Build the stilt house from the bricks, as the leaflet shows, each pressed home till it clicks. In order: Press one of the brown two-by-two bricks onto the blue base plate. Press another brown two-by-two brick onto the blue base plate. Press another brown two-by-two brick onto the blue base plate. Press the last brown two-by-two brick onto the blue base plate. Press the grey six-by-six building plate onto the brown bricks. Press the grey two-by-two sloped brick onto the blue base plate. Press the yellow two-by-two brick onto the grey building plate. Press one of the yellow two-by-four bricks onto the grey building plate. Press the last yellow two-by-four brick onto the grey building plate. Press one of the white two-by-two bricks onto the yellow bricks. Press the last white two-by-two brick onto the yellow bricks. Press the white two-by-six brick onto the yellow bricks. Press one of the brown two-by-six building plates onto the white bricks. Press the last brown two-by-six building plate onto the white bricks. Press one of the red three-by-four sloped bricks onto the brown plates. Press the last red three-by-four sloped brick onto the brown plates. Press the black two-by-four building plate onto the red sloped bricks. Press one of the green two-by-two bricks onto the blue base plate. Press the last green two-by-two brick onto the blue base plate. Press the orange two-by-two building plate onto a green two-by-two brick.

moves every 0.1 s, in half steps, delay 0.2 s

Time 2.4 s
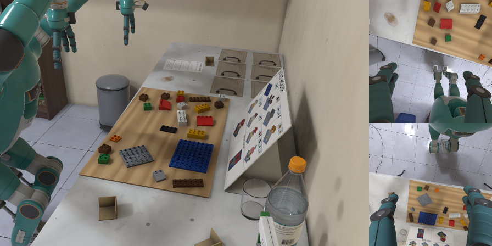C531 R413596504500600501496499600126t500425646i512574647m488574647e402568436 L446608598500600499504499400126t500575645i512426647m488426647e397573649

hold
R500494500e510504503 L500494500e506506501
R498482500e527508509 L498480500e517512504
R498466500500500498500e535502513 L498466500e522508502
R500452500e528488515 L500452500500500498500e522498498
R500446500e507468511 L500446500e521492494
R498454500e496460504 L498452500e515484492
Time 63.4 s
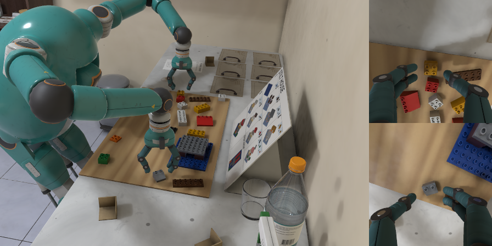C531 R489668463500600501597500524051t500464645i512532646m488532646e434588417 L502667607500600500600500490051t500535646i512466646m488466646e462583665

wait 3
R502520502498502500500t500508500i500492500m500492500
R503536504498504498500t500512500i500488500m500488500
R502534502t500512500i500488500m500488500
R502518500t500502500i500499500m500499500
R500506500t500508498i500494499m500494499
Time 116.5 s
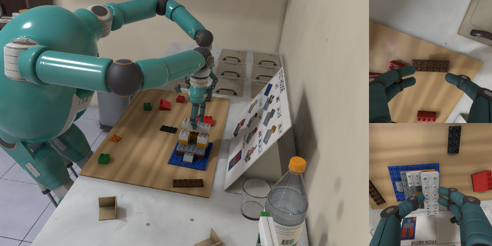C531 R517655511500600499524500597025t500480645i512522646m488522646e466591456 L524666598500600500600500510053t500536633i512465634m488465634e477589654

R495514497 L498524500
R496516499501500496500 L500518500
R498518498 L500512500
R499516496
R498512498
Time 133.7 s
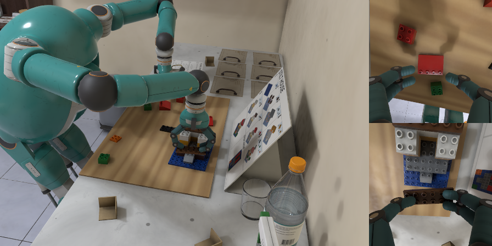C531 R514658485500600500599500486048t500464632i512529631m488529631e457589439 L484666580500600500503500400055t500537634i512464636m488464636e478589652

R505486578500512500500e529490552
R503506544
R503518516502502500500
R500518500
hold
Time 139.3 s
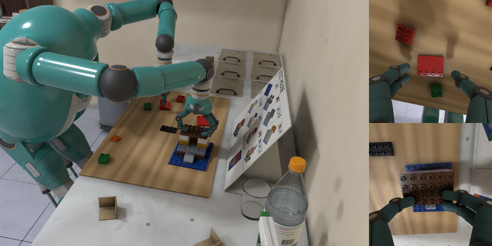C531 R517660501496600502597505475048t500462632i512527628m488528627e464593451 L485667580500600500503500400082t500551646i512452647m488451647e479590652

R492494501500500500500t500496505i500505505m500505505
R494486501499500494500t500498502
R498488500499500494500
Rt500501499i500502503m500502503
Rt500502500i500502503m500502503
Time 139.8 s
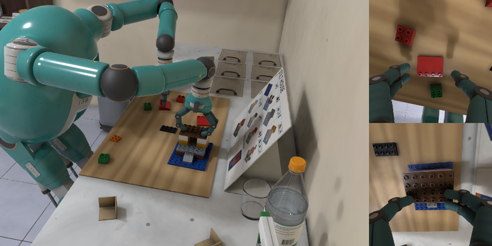C531 R516658502496600502597504475057t500459635i512533632m488533632e463591450 L485667580500600500503500400082t500551646i512452647m488451647e479590652

Rt500503500i500502503m500502503
R498500500t500506497i500497497m500497497 L500506500t500494500i500504500m500504500
R490490500500494500500t500507496i500499499m500498499e497486494 L500526500t500487500i500512500m500512500
R480480499500486500500t500512495i500493498m500493498 L498546502m500512500
R466482502500470498500t500504498i500501500m500500499 L498538502t500491500i500512500m500512500
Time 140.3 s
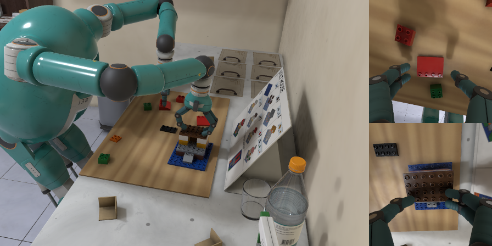C531 R515657502496600502597504477051t500465633i512532633m488533633e463590450 L485669580500600500503500400073t500545646i512455647m488455647e479591652

R456490503500452498500t500506499i500494498m500494498 L500520500t500496500i500505500m500505500
R450498502500440498500t500511497i500489496m500489496 Lt500496500
R447502501500436500500t500498500i500502500m500502500 L500506500t500483497i500513498m500512498
R448504502500434500500t500494499i500504499m500504499e487492480 Lt500471492i500522495m500521495
R448504502500434500500t500491501e484492476 Lt500468490i500526494m500525494
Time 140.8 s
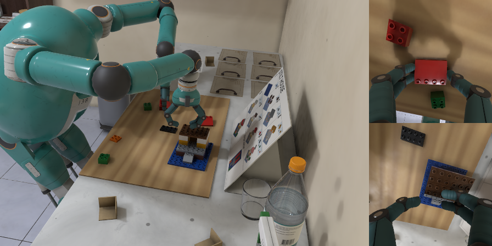C531 R502654502497600500596503526035t500474629i512527631m488526631e459588443 L485674580500600500503500400059t500538646i512463647m488463646e479594651

R448502502500434500500t500496500 Lt500467489i500527493m500526494
R448504502500436500500 L500502500i500527494
R448502502502436500500 L500498500
R448504502502434500500 L500490498t500468490
R449504500502436500500 L506474489500500498500
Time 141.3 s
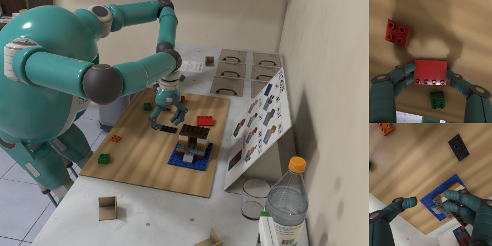C531 R489655503499600499568501573046t500468630i512531631m488531630e455587437 L485674580500600500503500400057t500537645i512463646m488463646e480594651

R452508502502442500500e487498484 L514460471500502498500
R454516502500454500500 L527456441500506500500
R458522501500466500500 L540460412500508502500e553496418
R474526500 L548464399500510502500
R490524500500496500500 L552466394500512500500
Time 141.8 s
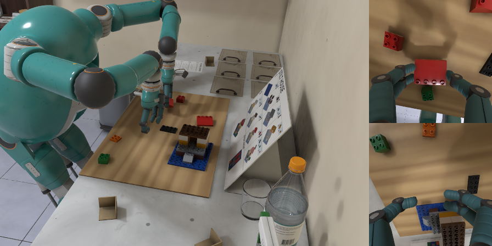C531 R476658503500600500527500596046t500468630i512531631m488531630e452588433 L491665568500600500500500400057t500537645i512463646m488463646e486592641

R498514500 L551468392500514500500
L549466391500514500500
L549466393500514500500
L551468392500514500500
L551468392500512498500
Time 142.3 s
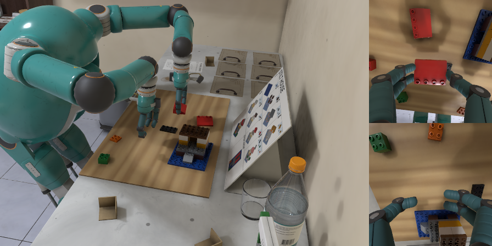C531 R475661503500600500525500597046t500468630i512531631m488531630e452590433 L504656540500600500487500401057t500537645i512463646m488463646e497592614

L549468393498512498500
L548470397498512500500
L547476405500510500500
L538494423500506498500
L529512441
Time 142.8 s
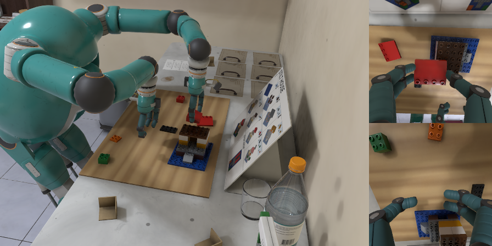C531 R475661503500600500525500597046t500468630i512531631m488531630e452590433 L517647512499600500476500403057t500537645i512463646m488463646e497590583

L517524469
L507524491500500498500
L502516502
hold
hold
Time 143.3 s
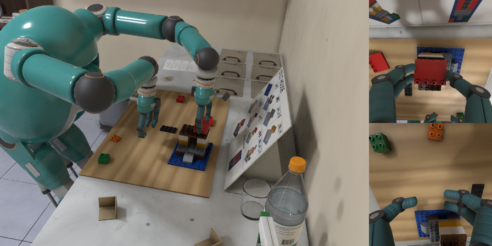C531 R475661503500600500525500597046t500468630i512531631m488531630e452590433 L521652503500600500475500403057t500537645i512463646m488463646e494593573

hold
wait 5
L496500501
hold
hold
hold
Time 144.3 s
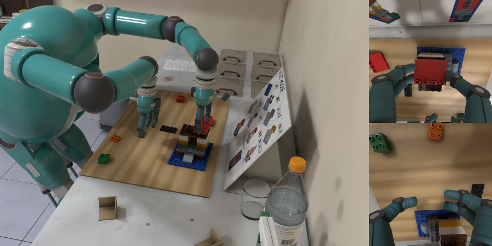C531 R475661503500600500525500597046t500468630i512531631m488531630e452590433 L521652504500600500475500403057t500537645i512463646m488463646e494593573

L500506498
L500512498
L502512500500500498500
L504508499
L500504502
L495502505
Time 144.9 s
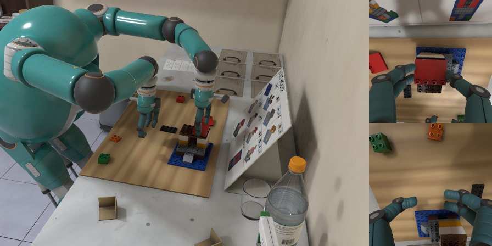C531 R475661503500600500525500597046t500468630i512531631m488531630e452590433 L521653503501600500475500403057t500537645i512463646m488463646e494594573

L494502501
L497502494
L499502496
L504504501
L505510503
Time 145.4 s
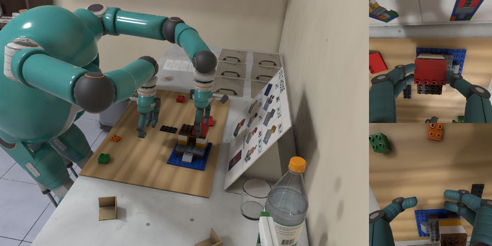C531 R475661503500600500525500597046t500468630i512531631m488531630e452590433 L520654503501600500475500403057t500537645i512463646m488463646e494594573

L502516502
L502522502
L502526502
R502502500 L502526502502500502500
hold
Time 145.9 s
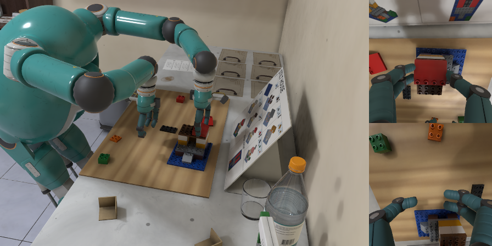C531 R475661503500600500525500597046t500468630i512531631m488531630e452590433 L520654503501600500475500403057t500537645i512463646m488463646e494594574

hold
hold
L502516502t500483497i500514498m500514498
L502508502t500500501i500501500m500501500
L502506502t500501500i500499500m500499500
L502500502t500502500i500498500m500498500
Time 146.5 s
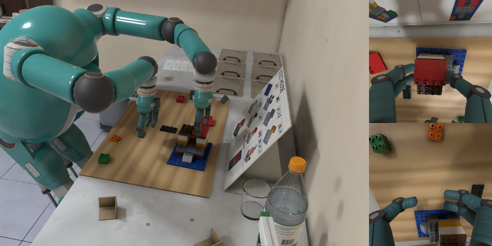C531 R475661503500600500525500597046t500468630i512531631m488531630e452590433 L520654503501600500475501403059t500538645i512462646m488462646e494594573

L502470502t500503499i500497500m500497500
L502440500t500508500i500492500m500492500
L500450488500498510500t500509500i500493500
L500484476500498522500t500506500
L501502469501498528500t500502500
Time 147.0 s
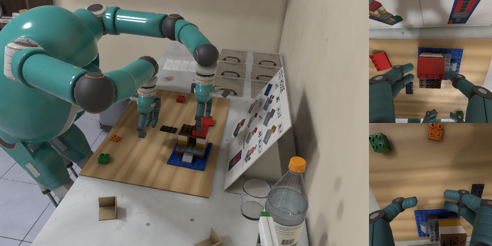C531 R475661503500600500525500597046t500468630i512531631m488531630e452590433 L521646503498600500476500403073t500546645i512455646m488456646e493590571

L501504469498498527500
L498504476500498522500
L498502488500498512500
hold
L504500501500500500500
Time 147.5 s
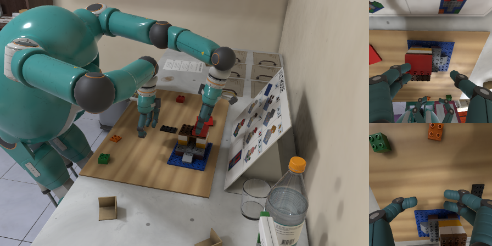C531 R475661503500600500525500597046t500468630i512531631m488531630e452590433 L520646496477597500477494403077t500548645i512454646m488454646e482592550

hold
hold
hold
hold
hold
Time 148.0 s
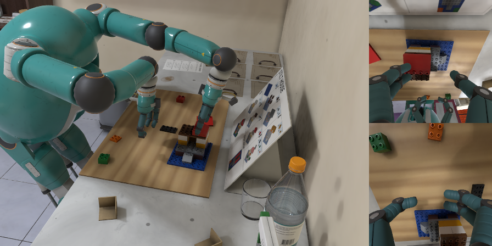C531 R475661503500600500525500597046t500468630i512531631m488531630e452590433 L520646496477597500477494403077t500548645i512454646m488454646e481592549

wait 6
L500498500
L500498500500500502500e475498472
Le470498466
L496500499
hold
hold
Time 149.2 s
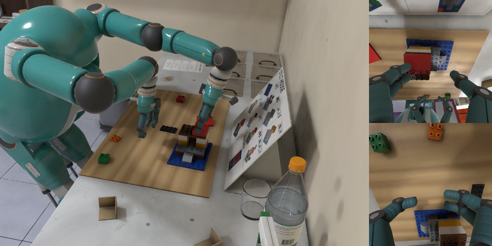C531 R475661503500600500525500597046t500468630i512531631m488531630e452590433 L520646496477597500477494403077t500548645i512454646m488453646e478592545

hold
hold
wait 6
L502500498e511496516
L503500493497500494500e536498549
L497500494494498489500e560496583
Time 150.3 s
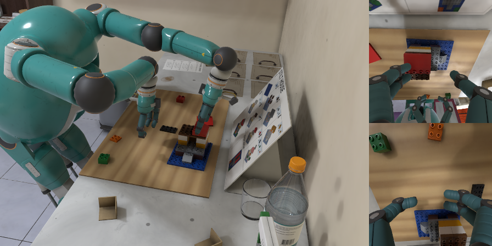C531 R475661503500600500525500597046t500468630i512531631m488531630e452591433 L520646496477597500477494403077t500548645i512454646m488453646e479592546

L495494493491498485500
L489504494494500487500
L490502489494500487500
L492500489492500487500
L492502491492500487500
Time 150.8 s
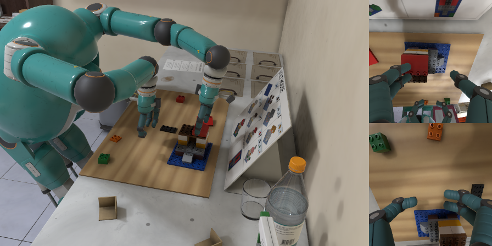C531 R475661503500600500525500597046t500468630i512531631m488531630e452590433 L519646494487599495477492403077t500548645i512454646m488453646e489591562

L495502493494500487500
L495504493494500489500
L495514495497500492500
L498524498
L500530500
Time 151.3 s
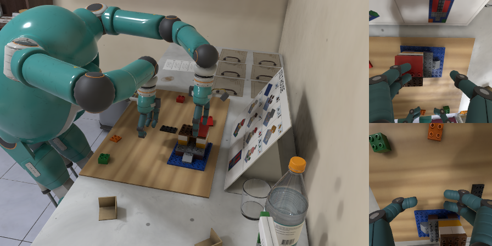C531 R475661503500600500525500597046t500468630i512531631m488531630e452590433 L517647492498599489476489403077t500548645i512454646m488453646e492591568

L500538500m500500501
L502546500m500500502
L504550499
Lm500499505
Lm500498506
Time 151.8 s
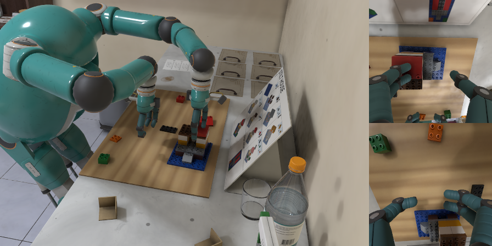C531 R475661503500600500525500597046t500468630i512531631m488531630e452590433 L517650492500600492477492403077t500548645i512454646m488455642e491592566

L501544496m500498507
Lm500497507
Lm500497508
Lm500497508
L504536497
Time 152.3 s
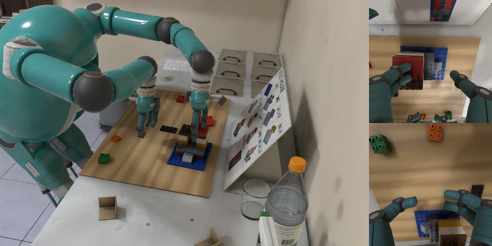C531 R475661503500600500525500597046t500468630i512531631m488531630e452590433 L517650492500600494477494403077t500548645i512454646m488454643e491592565

L504512497m500497507
L504492499m500496505
L504484499
L506482501492500503500
L506486499498500512500m500501497
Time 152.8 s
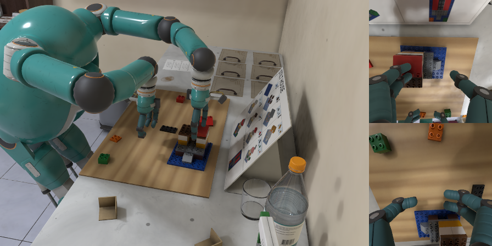C531 R475662503500600500525500597046t500468630i512531631m488531630e452590433 L517648491499600492476492403078t500548645i512454646m488452651e491591566

L508496499501500520500m500503496
L507502495504500524500
L508504497506500523500
L504504497505500519500
L500502500502500512500e442504420
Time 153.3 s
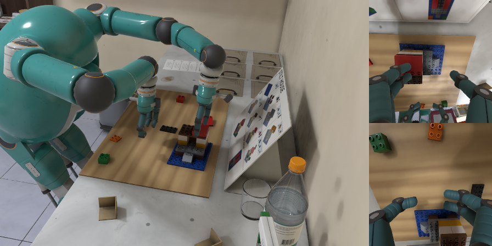C531 R475661503500600500525500597046t500468630i512531631m488531630e452590433 L519646491484599493478489403077t500548645i512454646m488454647e485592555

L498500502501500506500e463500457
Le484500486
hold
hold
hold
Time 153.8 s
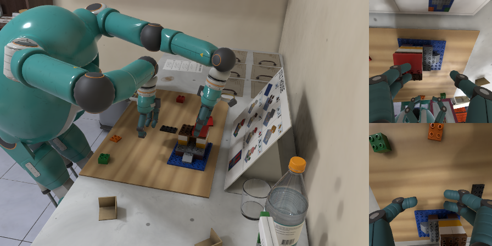C531 R475661503500600500525500597046t500468630i512531631m488531630e452590433 L519646491477597494479489403077t500548645i512454646m488454647e477592544

hold
hold
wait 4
L502502500500500498500e516504514
L504502497499500494500e538508548
L500500500498500488500e555512578
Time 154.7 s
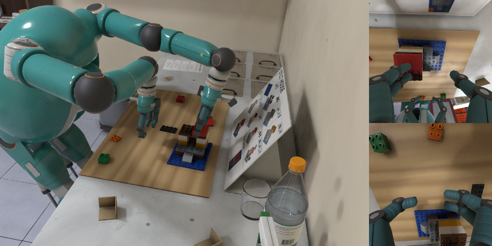C531 R475661503500600500525500597046t500468630i512531631m488531630e452590433 L519646491477597494479489403077t500548645i512454646m488454647e478592546

L494502503498500486500
L492500503496500487500
L494502501496500487500
L496502501496500487500
L494502501496500487500
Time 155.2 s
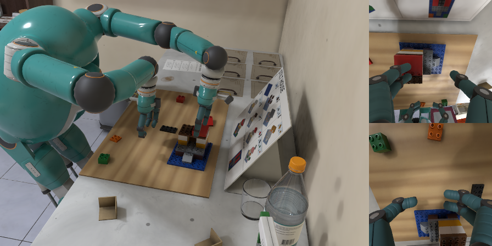C531 R475661503500600500525500597046t500468630i512531631m488531630e452590433 L518646491489599492477490403077t500548645i512454646m488454647e489594562

L494500501496500487500
L496504501496500490500
L498516500499500494500
L500524500
L500530500
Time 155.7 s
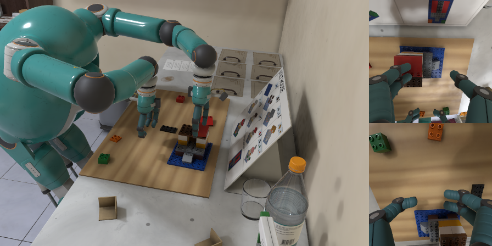C531 R475661503500600500525500597046t500468630i512531631m488531630e452590433 L517648492499599489477489403077t500548645i512454646m488454647e492595568

L500532498
L500542498
L500546498
hold
L500542498
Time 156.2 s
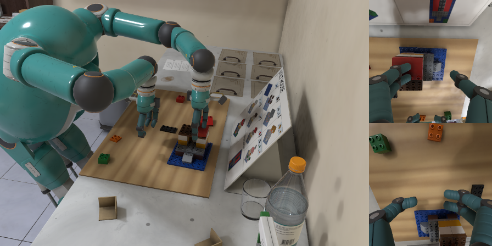C531 R475661503500600500525500597046t500468630i512531631m488531630e452590433 L518650492501600492476492403077t500548645i512454646m488454643e491596566

Lm500499505
Lm500499506
hold
Lm500498507
L500532498
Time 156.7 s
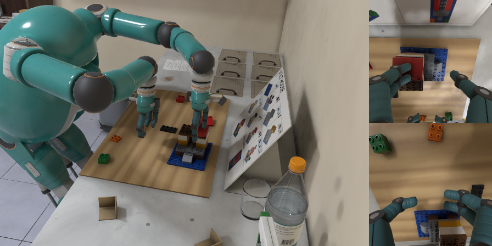C531 R475661503500600500525500597046t500468630i512531631m488531630e452590433 L518650492501600493476494403077t500548645i512454646m488454644e491596565

L500510498
L500492500m500498505
L500482500490500504500m500498503
L502478500493500505500
L506486499498500512500m500501498
